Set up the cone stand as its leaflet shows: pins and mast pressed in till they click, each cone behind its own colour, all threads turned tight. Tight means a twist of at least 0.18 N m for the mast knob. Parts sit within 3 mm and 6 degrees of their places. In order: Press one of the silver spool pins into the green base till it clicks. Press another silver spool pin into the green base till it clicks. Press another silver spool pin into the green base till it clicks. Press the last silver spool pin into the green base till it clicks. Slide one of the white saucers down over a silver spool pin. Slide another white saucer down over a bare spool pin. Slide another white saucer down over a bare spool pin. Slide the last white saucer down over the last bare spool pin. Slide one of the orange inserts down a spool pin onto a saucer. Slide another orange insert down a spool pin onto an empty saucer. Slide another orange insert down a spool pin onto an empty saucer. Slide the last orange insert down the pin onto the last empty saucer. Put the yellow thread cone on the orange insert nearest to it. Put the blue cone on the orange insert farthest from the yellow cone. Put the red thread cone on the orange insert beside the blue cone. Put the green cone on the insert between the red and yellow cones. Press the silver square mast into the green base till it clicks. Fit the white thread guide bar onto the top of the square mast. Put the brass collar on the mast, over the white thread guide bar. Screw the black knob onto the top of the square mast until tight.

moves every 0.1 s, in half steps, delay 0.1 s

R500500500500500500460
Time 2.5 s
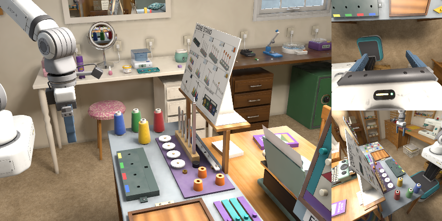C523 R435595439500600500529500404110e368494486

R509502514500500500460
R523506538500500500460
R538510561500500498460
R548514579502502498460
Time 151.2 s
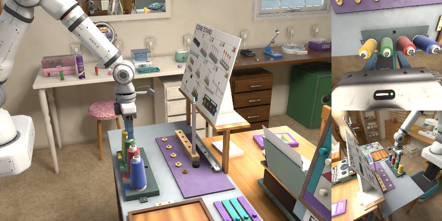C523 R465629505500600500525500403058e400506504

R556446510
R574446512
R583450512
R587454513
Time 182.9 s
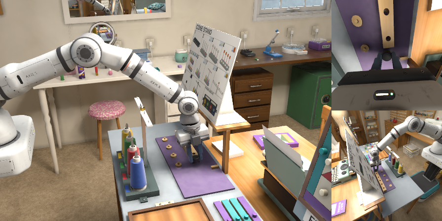C523 R526658502514599503596486525027e440553502

R457436493498474502500
R451426492497468505500
R450420495497466505500
R448418495497464505500
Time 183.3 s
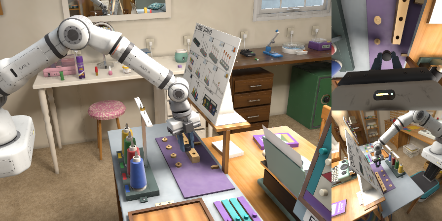C523 R516644501512599504589488544027e433539501

R448418495495464505500
R448418495495466505500
R450420497497466505500
R450420497497464505500
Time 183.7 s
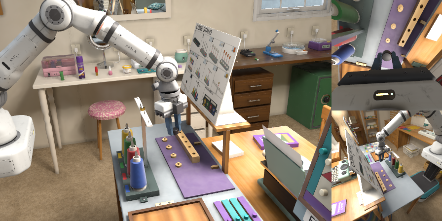C523 R505627500508600503575492566027e422524501

R448418497497464505500
R448418497495464505500
R446420496495464505500
R446424496497466507500
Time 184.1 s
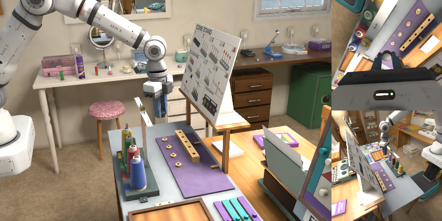C523 R494609500505600502554496584027e410513501

R448434495497470505500
R452448496497474505500
R459470499498478502500
R469494499498484502500
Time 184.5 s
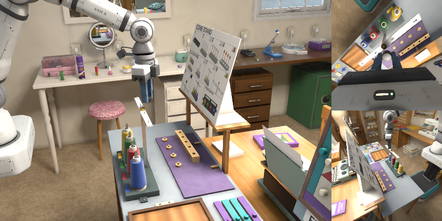C523 R483596499501600501534499594027e398504501

R481514498498488502500
R492524500498490502500
R498518498
hold
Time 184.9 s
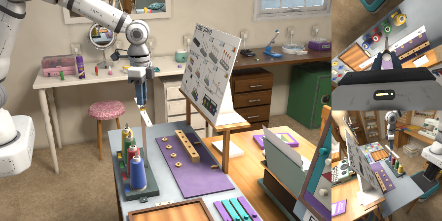C523 R479600499500600500526501597027e395503501

R500500500
hold
hold
R500502500
R500504500
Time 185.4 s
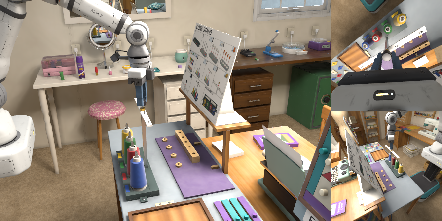C523 R479600499500600500526501597027e395503501

R500506500
R500508500
R500508500
R500506500
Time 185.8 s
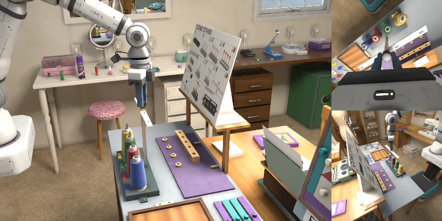C523 R479601499500600500526501597027e396503501

R500504500
hold
hold
R500502500500546500500
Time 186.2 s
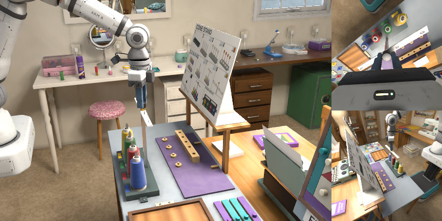C523 R479602499500600500526500597027e396503501

R500502500500592500500
R500502500500610498500
R500502500500612498500
R500502500500612500500
